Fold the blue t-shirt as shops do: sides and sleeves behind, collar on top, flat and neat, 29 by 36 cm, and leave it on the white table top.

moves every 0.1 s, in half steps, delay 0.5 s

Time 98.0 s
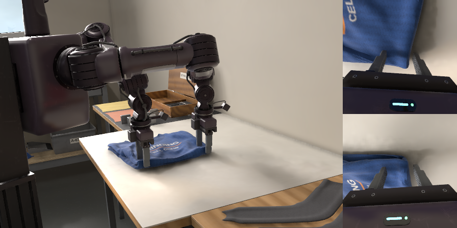C513 R523616599495599511538512408061e518520523 L467616576496599511538512408060e432507619

hold
R498494499 L498496501
R498478499 L498480499
R497460497 L498462494
R497454497 L498452494
R501454496 L497452497
R501456496 L497454503502500501500
R500458494 L497454509
R500460494 L491454519502500501500
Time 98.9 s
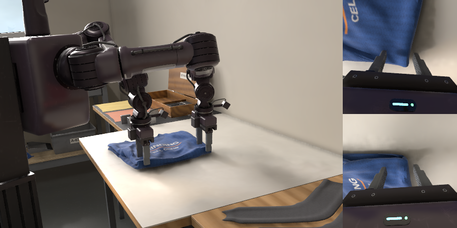C513 R523614599495599511538512408061e518520522 L468614576496599511538512408060e432506619

R500460494502500499500e498482494 L488452531504502501500
R502462493e498472492 L485452542504500501500e472450510
R503464491e496468493 L481454549504500501500e466446512
R503464491e496476493 L480454558505500503500e461458524
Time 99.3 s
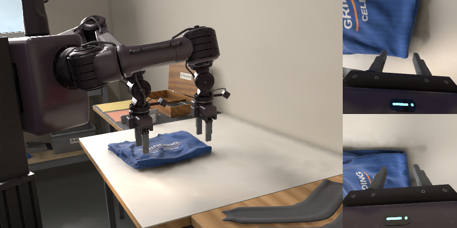C513 R523603598495599511538512408061e518516520 L468603576495599512538513408060e430501619

R503466491502500501500e497484490 L480456566e457458523
R503468491e495480491 L479460569503500503500e453452516
R503470491e494476493 L477462569505500503500e455460517
R502470491e496482495 L478464565e455474526
